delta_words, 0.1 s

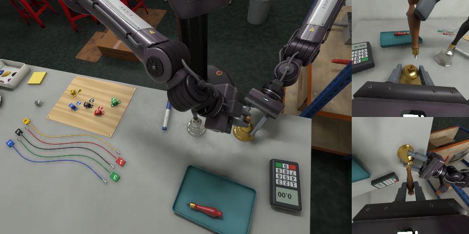R 119 459 226, 68 73 3, 30 -30 91, 20. L 148 574 251, -62 45 -64, -72 0 70, 46. Camera 618, -13 87 47, 99 15 0

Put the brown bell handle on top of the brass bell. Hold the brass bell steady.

R right 13 up 8 away 19 tipnear 12 ccw 16 tipright 1 close 6 L left 3 down 2 tipaway 0 close 3
